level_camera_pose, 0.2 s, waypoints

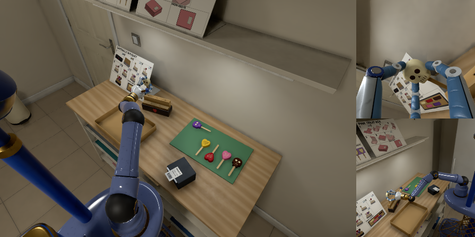R -215 797 1057, 39 0 92, 0 100 0, 49, tips 0 -32 146, 27 16 147, -31 17 146. Base. Camera 1026, 0 74 68, 100 1 0
R446699514539500592500600500049t500500500i500500500m500500500 B500500500

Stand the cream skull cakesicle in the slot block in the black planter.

R446700514539500592501600499035t500510497i486494495m515492495
